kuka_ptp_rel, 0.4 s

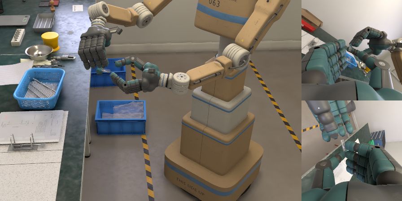R joints 42 26 75 57 -69 -13, 770 -202 1067, 62 54 -56, 63 8 77, 1, tips 0 -35 184, 43 -8 168, 14 -8 168, -14 -8 168, -43 -8 168. L joints 37 -6 56 97 -46 37, 715 -123 1040, 51 -85 11, -67 -32 67, 38, tips 0 34 180, 43 -30 183, 14 -30 183, -14 -30 183, -43 -30 183. Torso joints 569. Camera 1769 927 1905, -64 -53 -56, -65 76 2

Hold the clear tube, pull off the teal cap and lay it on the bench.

R: PTP_REL {A1 -0.04, A2 0.02, A3 -0.13, A4 0.07, A5 0.09, A6 -0.15}
R: GRIP(0.2)
